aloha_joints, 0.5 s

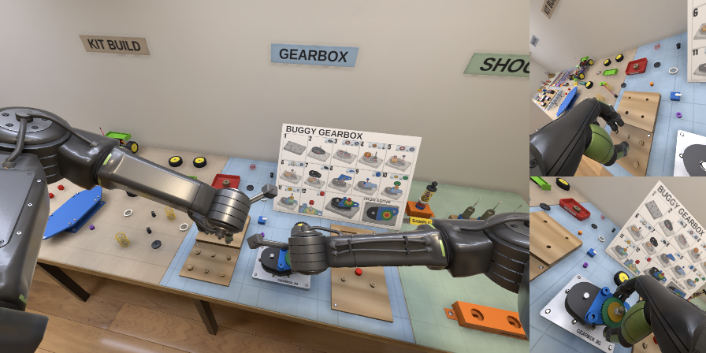R joints 80 17 -107 109 37 -81 103, 441 5 66, -1 0 -100, 100 0 -1, 51, tips 15 12 125, 24 78 125, 6 78 126, -10 42 56, -22 42 51. L joints 101 37 -120 123 -121 91 -42, 430 194 128, 0 -2 -100, -68 -73 2, 27, tips 15 -26 124, 24 -68 125, 6 -68 125, -10 -40 66, -22 -39 59. Torso joints 447. Base. Camera 106 19 624, 74 16 -65, 21 -98 0
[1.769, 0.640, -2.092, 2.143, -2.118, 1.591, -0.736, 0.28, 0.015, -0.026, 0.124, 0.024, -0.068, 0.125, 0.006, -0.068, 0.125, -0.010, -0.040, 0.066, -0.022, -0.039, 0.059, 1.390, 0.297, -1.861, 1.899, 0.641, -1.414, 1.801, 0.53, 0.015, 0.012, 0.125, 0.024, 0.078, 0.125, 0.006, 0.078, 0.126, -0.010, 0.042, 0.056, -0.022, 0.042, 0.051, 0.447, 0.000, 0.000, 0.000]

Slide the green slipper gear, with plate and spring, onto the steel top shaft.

[1.769, 0.640, -2.092, 2.144, -2.118, 1.592, -0.736, 0.28, 0.016, -0.026, 0.124, 0.024, -0.068, 0.125, 0.006, -0.068, 0.125, -0.010, -0.040, 0.066, -0.021, -0.039, 0.059, 1.390, 0.298, -1.861, 1.900, 0.640, -1.414, 1.801, 0.73, 0.015, 0.003, 0.125, 0.024, 0.089, 0.126, 0.006, 0.090, 0.126, -0.010, 0.040, 0.061, -0.022, 0.041, 0.054, 0.447, 0.000, 0.000, 0.000]
